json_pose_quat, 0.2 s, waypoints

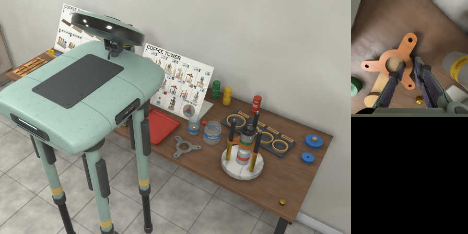R 738 452 37, 0 -1 -100, 57 -82 0, 25. Base. Camera -649 -772 1253, 63 40 -66, 55 -84 2
{"arm": {"position": [0.738, 0.452, 0.037], "rotation": [0.002, 0.955, 0.297, -0.002], "gripper": 0.025}, "base": [0.000, 0.000, 0.000]}

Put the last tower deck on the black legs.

{"arm": {"position": [0.738, 0.453, 0.036], "rotation": [0.002, 0.955, 0.297, -0.001], "gripper": 0.009}}
